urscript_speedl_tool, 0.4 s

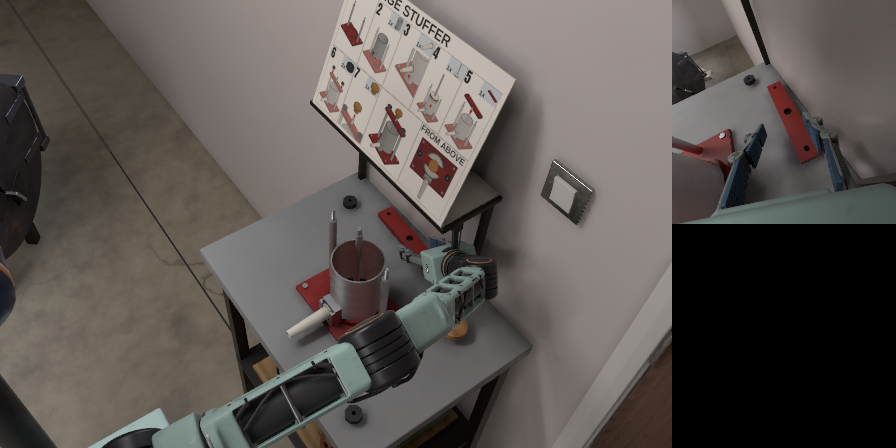R 198 1160 919, -26 62 74, 95 1 32, 64. Base. Camera 1224, 1 76 65, 100 -1 0

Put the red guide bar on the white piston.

speedl(in_tool([0.001, 0.001, 0.004, 0.00, 0.00, 0.00]), a=5)
rq_move(136)
set_base([0.000, 0.000, 0.000])
